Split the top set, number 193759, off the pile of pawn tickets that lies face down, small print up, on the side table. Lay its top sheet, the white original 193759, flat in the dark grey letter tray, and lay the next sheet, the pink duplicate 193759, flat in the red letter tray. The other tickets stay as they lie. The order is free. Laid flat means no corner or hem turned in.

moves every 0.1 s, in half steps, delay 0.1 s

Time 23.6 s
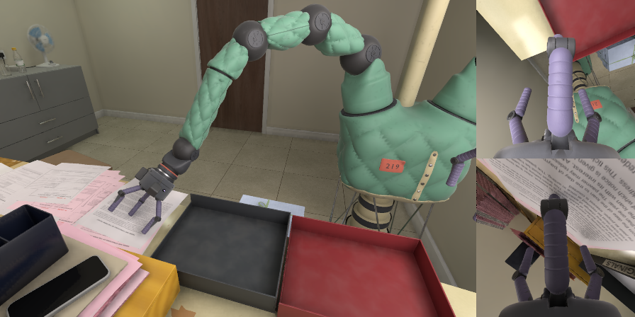C529 R428616381441557444547582533102e511511442 L606569338500600500404500529102e663454378

R514500536
R513498534
R509496525
hold
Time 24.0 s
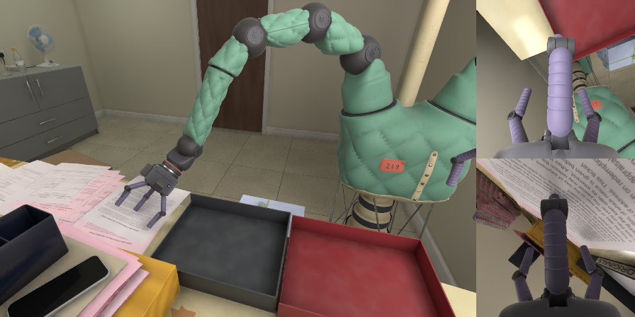C529 R430616386441557444547582533102e511509445 L606568338500600500404500529102e663454378

hold
R502496502
hold
hold
R506496510
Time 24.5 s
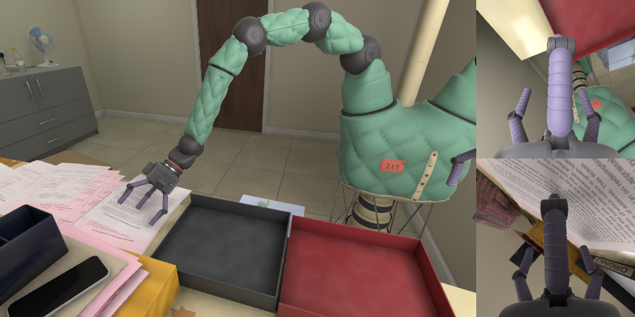C529 R430616388441557444547582533102e511509446 L606568338500600500404500529102e663454378

R508496518
R509496525
R508494527
R509494523
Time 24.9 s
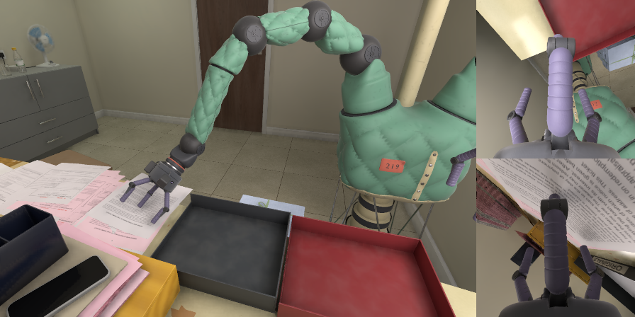C529 R431616391441557444547582533102e511508447 L606568338500600500404500529102e663454378

R508490520
R508472518
R511454523500502502489
R526454549496508507500
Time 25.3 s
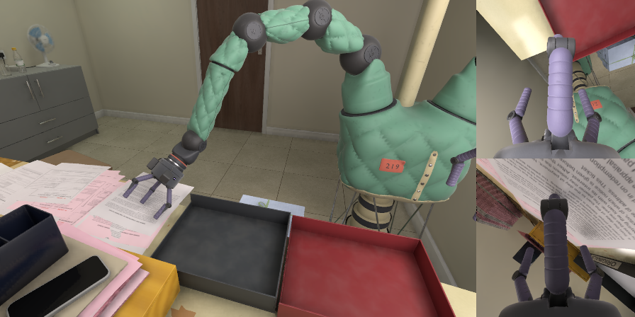C529 R432613394440557444547582533102e511504449 L606569338500600500404500529102e663454378

R544468578493512513478
R558486605490518518500
R566494617489520520484e523502552
R574502617489522522500e523512550
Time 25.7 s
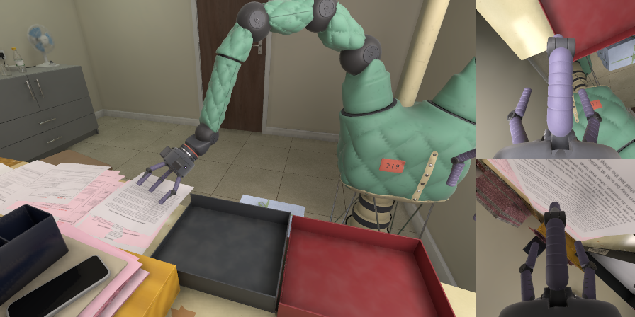C529 R439610406433551446544586527078e513500454 L606568338500600500404500529102e663454378

R582508609490522524485e523526544
R595516595490522524500
R604522583492522525486
R608526574492522525500
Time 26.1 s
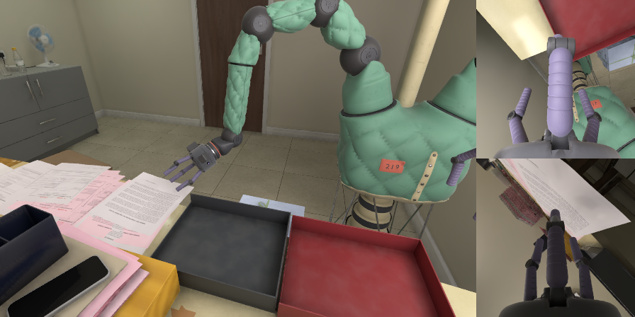C529 R452612423422539452535592517056e517502462 L606568338500600500404500529102e663454378

R609528564494522525492
R595524552495520521500
R575518540496516518500
R546508525
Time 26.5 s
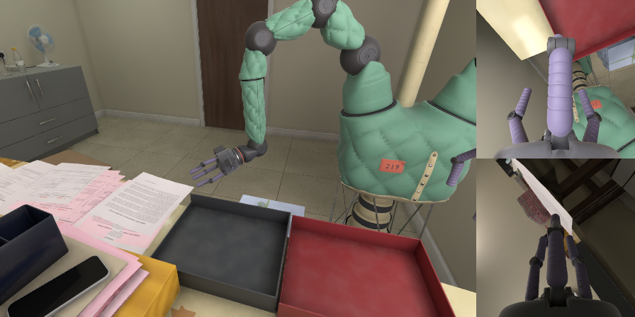C529 R468616433412528460525596511043e520511465 L606568338500600500404500529102e663454378

hold
hold
hold
hold
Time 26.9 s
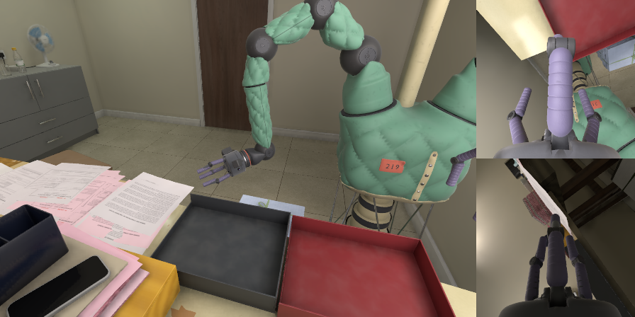C529 R472617435410524463522597509043e521515466 L606568338500600500404500529102e663454378

hold
hold
R502498500
hold
R502498500
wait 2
R494512499500502500500
R487528495500502500497
R472538488
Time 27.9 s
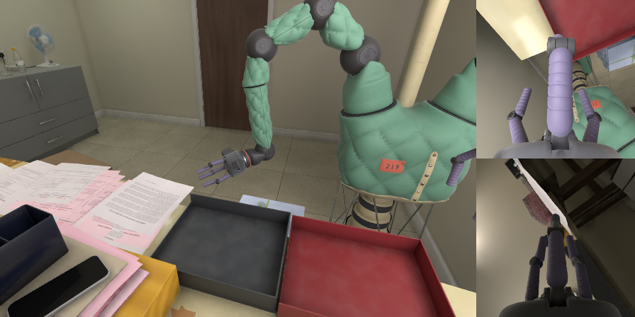C529 R471618435410524463522597509043e520518465 L606568338500600500404500529102e663454378

R462538485500502500494
R455524482
R455512484500502500494
R456502484
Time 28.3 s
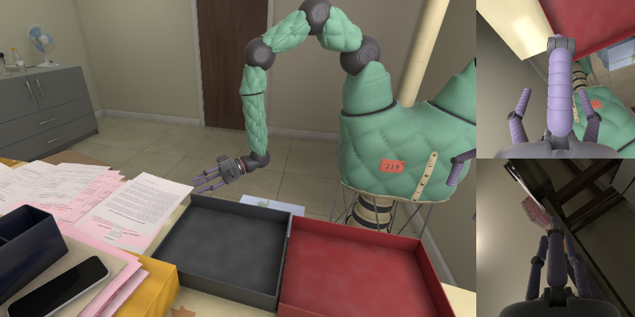C529 R465625432410524464523597509035e519523463 L606568338500600500404500529102e663454378

R460498485
R474498490
R485496495
hold
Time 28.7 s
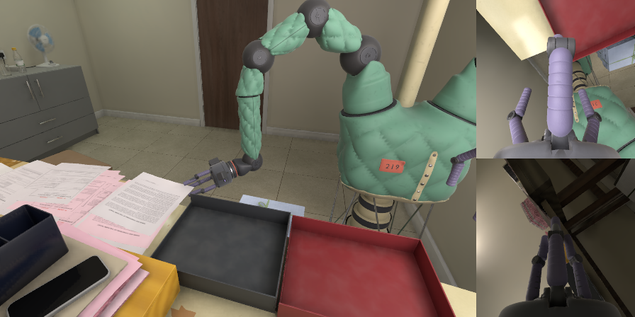C529 R459625430410524464523597509034e518523461 L606568338500600500404500529102e663454378

R500496500500500500474
hold
hold
hold
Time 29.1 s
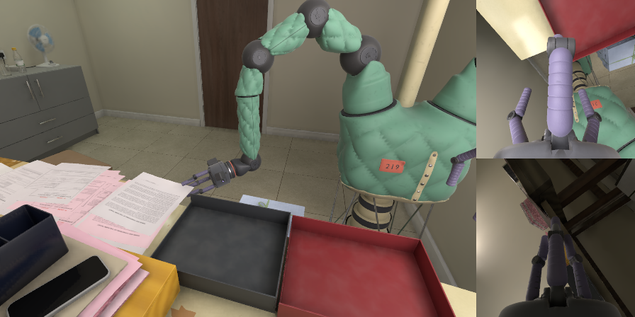C529 R458625429410524464523597509034e518523461 L606568338500600500404500529102e663454378

hold
hold
hold
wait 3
R503470503
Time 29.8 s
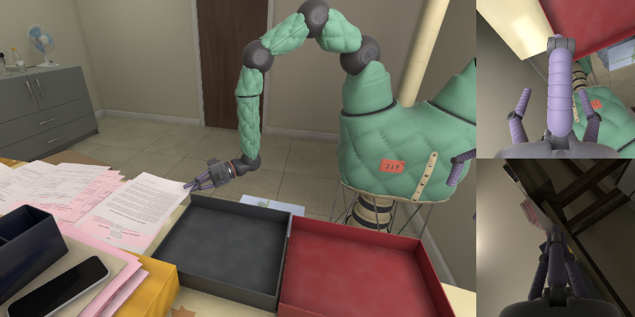C529 R458625429410524464523597509007e518523461 L606568338500600500404500529102e663454378

R503442505
R502408500500496502500
R501388494500488502500
R498378483497476503500
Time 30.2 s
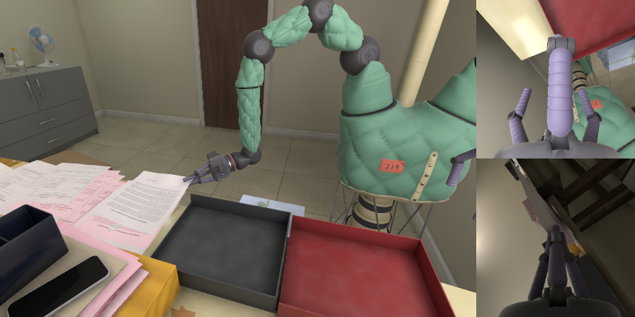C529 R459616430410524464522597509007e518517461 L606568338500600500404500529102e663454378

R494376472497464503500
R492382461497454505500
R493384457497450505500
R496388456497448505500
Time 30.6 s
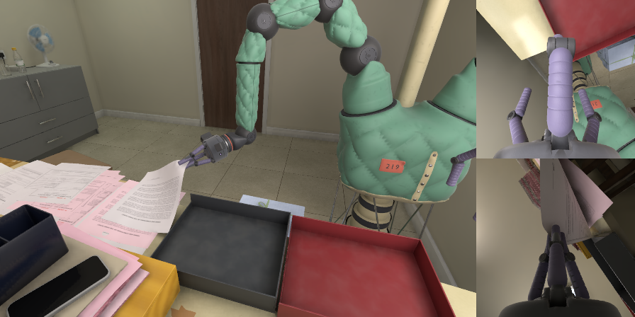C529 R457598425418522447518598512007e521500465 L606568338500600500404500529102e663454378

R496388456497448505500
R496388456495446505500
R496390456495446505500
R496392456495446503500
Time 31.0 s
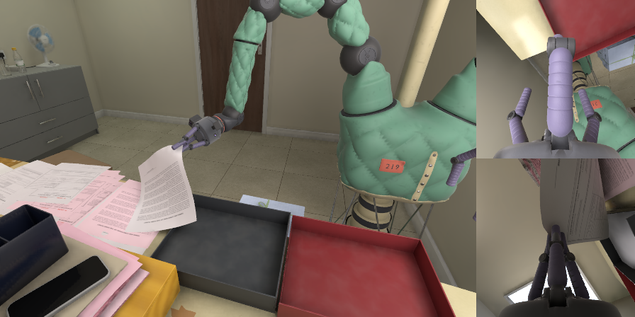C529 R456580417436518426512598514007e523487469 L606568338500600500404500529102e663454378

R498394454495448503500
R507402450498448502500
R519414443498448502500
R534430432498448502500
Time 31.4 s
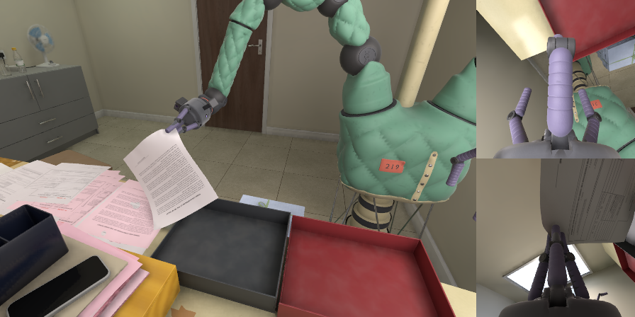C529 R456563408462516409506599514007e524478469 L606568338500600500404500529102e663454378

R546446422498448502500
R561460411500448500500
R571472405502448500500
R577478403502448500500
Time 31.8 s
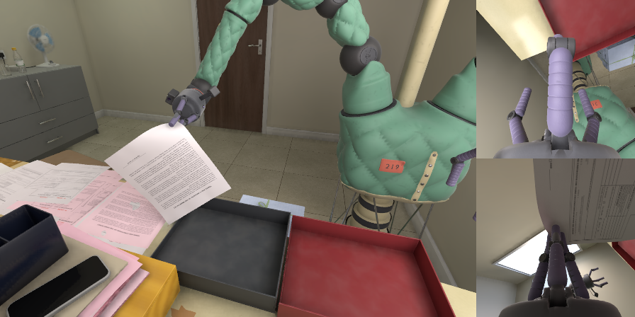C529 R463556397486515402502599515007e523476466 L606568338500600500404500529102e663454378

R580482401502448500500
R580482401502448500500
R580484401502448500500
R575484406502450500500
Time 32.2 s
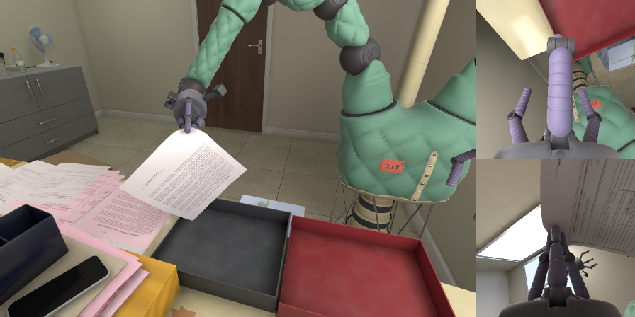C529 R475554380514516402498599516007e522477459 L606568338500600500404500529102e663454378

R571486414502454500500
R559486429500462500500
R544488449500472500500
R527490471
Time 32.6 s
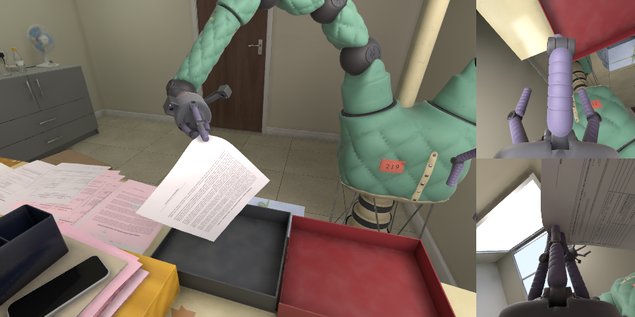C529 R486552367538517409494598516007e520480451 L606569338500600500404500529102e663454378

R515494487
hold
hold
hold
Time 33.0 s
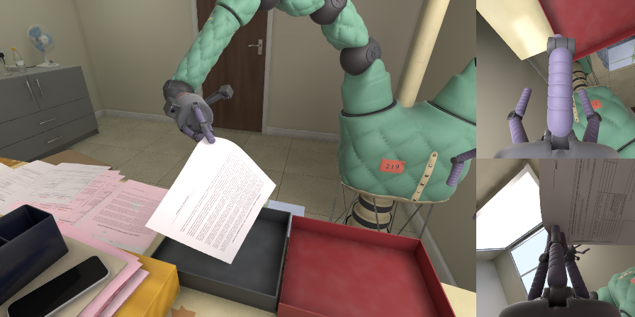C529 R488552364542517411493598516007e519480448 L606568338500600500404500529102e663454378

hold
hold
hold
hold
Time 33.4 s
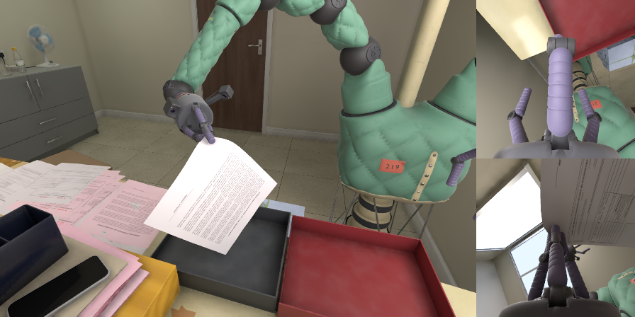C529 R488552364542517411493599516007e519481448 L606568338500600500404500529102e663454378

hold
hold
hold
hold
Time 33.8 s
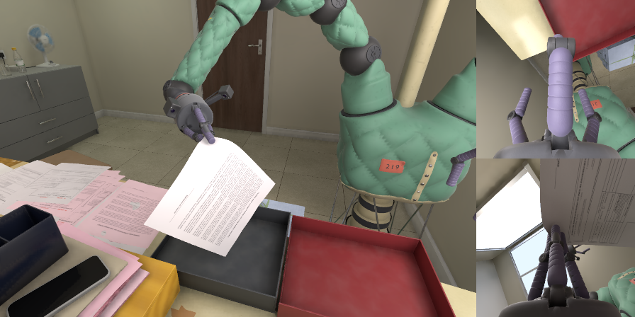C529 R488552364542517411493599516007e519481448 L606568338500600500404500529102e663454378

hold
hold
hold
hold
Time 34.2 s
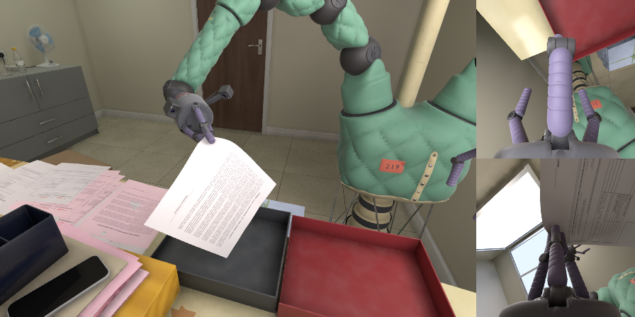C529 R488552364542517411493599516007e519481448 L606568338500600500404500529102e663454378

hold
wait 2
R502522500505500503500
R501550504509500506500
R492576517515500507500
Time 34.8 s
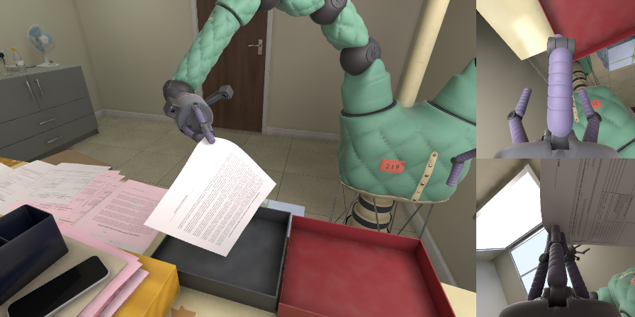C529 R488552364542518411493598516007e519481448 L606568338500600500404500529102e663454378

R480588534519500508500
R462582557521500509500
R453572573520500511500
R444562586518500510500
